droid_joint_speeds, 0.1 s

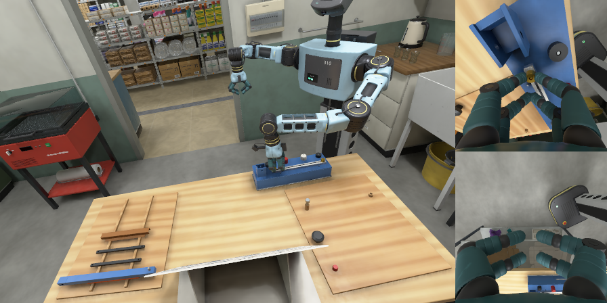R joints 95 87 -81 126 -81 101 70, 362 -341 234, 0 0 -100, -87 50 0, 13, tips 19 -15 109, 19 14 109, -19 15 109, -19 -15 109. L joints 73 20 -75 66 -110 101 -99, 545 137 92, -10 13 -99, -80 -60 0, 8, tips 19 12 130, 19 -13 130, -19 -5 130, -19 5 130. Torso joints 715. Base. Camera 1083 678 770, -39 -70 -60, -81 57 -14

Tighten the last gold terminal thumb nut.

[0.00, 0.00, 0.00, 0.00, 0.00, 0.00, 0.00, 0.89, 0.000, 0.000, 0.000, 0.000, 0.000, 0.000, 0.000, 0.000, 0.000, 0.000, 0.000, 0.000, -0.01, 0.06, 0.01, 0.08, 0.02, -0.06, -0.17, 1.00, 0.000, 0.000, 0.000, 0.000, 0.000, 0.000, 0.000, 0.000, 0.000, 0.000, 0.000, 0.000, 0.000, 0.000, 0.000, 0.00]
